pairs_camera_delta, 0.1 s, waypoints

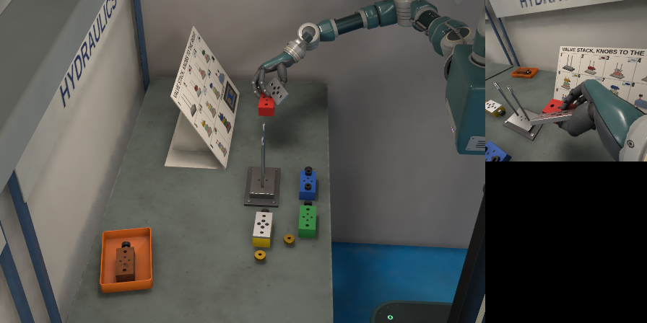R 81 -204 2039, -11 99 -4, -99 -11 -7, 25, tips 14 24 124, 20 51 120, 3 77 126, -13 74 121, -27 72 109. Base. Camera 1334, -1 -77 -64

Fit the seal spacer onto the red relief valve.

position x=+2 y=+18 z=+28 rotation rx=-0.2 ry=-0.1 rz=+0.2 grip=-14 thumb thumb_x=+1 thumb_y=+38 thumb_z=-16 index index_x=+1 index_y=-1 index_z=-1 middle middle_x=+2 middle_y=-24 middle_z=-10 ring ring_x=+1 ring_y=-8 ring_z=-1 little little_x=+0 little_y=-2 little_z=-1 | base forward=+1 left=+0 turn_left=+0.0
